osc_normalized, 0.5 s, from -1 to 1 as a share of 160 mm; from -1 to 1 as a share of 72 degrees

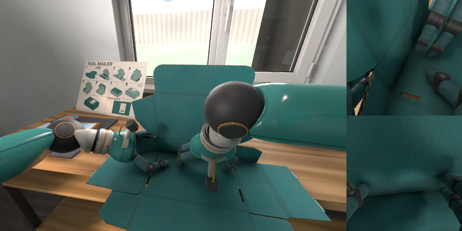R 485 -31 802, 50 4 -86, 1 100 6, 100, tips 0 -59 145, 12 59 146, -12 58 147. L 505 89 811, 44 -79 -43, -89 -31 -33, 60, tips 0 39 146, 12 -38 147, -12 -38 146. Base. Head 8 24. Camera 197 13 1066, 91 13 -40, 14 -99 0

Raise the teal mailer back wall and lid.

[0.000, 0.000, 0.000, 0.000, 0.000, 0.000, -0.36, 0.000, 0.006, 0.007, 0.000, -0.006, 0.004, 0.000, 0.000, 0.000, 0.053, -0.001, 0.114, 0.000, 0.000, 0.000, 0.10, 0.000, 0.000, 0.000, 0.000, 0.000, 0.000, 0.000, 0.000, 0.000, 0.000, 0.000, 0.000, 0.000, 0.000]
